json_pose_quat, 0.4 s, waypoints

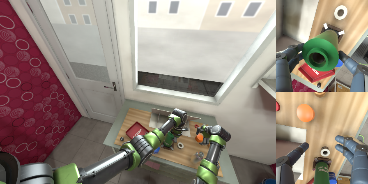R 514 -471 164, 0 0 -100, -100 -9 0, 62, tips 0 -40 145, 12 39 147, -12 39 147. L 513 -237 202, 25 2 -97, -96 -8 -25, 71, tips 0 44 145, 12 -44 146, -12 -45 147. Base. Camera 118 3 982, 75 6 -66, 8 -100 0
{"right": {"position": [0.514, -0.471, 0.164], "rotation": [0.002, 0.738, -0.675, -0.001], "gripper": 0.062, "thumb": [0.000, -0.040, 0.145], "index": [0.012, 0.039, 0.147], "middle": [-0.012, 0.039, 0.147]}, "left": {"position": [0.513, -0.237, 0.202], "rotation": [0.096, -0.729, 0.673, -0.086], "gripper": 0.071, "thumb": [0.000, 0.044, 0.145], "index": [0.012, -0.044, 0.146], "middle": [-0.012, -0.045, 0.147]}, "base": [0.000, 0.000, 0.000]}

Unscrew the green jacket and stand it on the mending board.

{"right": {"gripper": 0.063, "index": [0.012, 0.040, 0.147], "middle": [-0.012, 0.040, 0.147]}, "left": {"position": [0.516, -0.239, 0.203], "rotation": [0.126, -0.947, 0.292, -0.040], "gripper": 0.056, "thumb": [0.000, 0.008, 0.136], "index": [0.012, -0.016, 0.141], "middle": [-0.012, -0.015, 0.142]}}
